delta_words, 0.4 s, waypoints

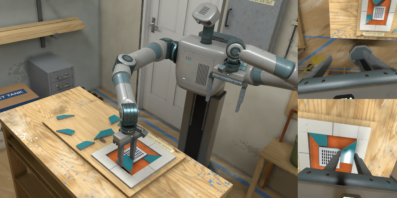R -29 919 1026, 0 100 1, -71 1 -70, 56. L 378 647 1127, 0 100 0, -83 0 55, 128. Camera 974, 4 50 87, 100 -8 0

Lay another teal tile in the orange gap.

R right 2 near 4 ccw 1 close 7 L left 1 away 1 tipaway 0
